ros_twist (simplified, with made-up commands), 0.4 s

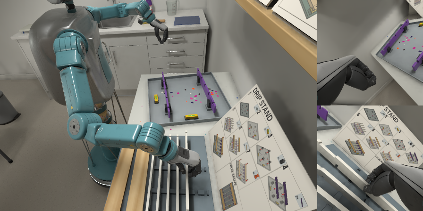R 396 -655 73, 0 0 -100, 96 -26 0, 3, tips 15 38 125, 22 56 124, 3 56 126. L 483 158 212, 0 0 -100, -95 32 0, 0, tips 14 -42 123, 21 -50 125, 4 -49 124. Base. Camera 282 -989 675, 9 76 -65, 98 -19 -8

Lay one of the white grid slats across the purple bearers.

right_twist: {linear: {x: -0.003, y: 0.107, z: 0.138}, angular: {x: -0.01, y: 0.00, z: 0.28}}
right_gripper: {position: 0.000}
right_thumb: {thumb_x: 0.000, thumb_y: 0.000, thumb_z: 0.000}
right_index: {index_x: 0.000, index_y: 0.000, index_z: 0.000}
right_middle: {middle_x: 0.000, middle_y: 0.000, middle_z: 0.000}
left_twist: {linear: {x: 0.000, y: 0.000, z: 0.000}, angular: {x: 0.00, y: 0.00, z: 0.00}}
left_gripper: {position: 0.000}
left_thumb: {thumb_x: 0.000, thumb_y: 0.000, thumb_z: 0.000}
left_index: {index_x: 0.000, index_y: 0.000, index_z: 0.000}
left_middle: {middle_x: 0.000, middle_y: 0.000, middle_z: 0.000}
cmd_vel: {linear: {x: 0.000, y: 0.000}, angular: {z: 0.000}}
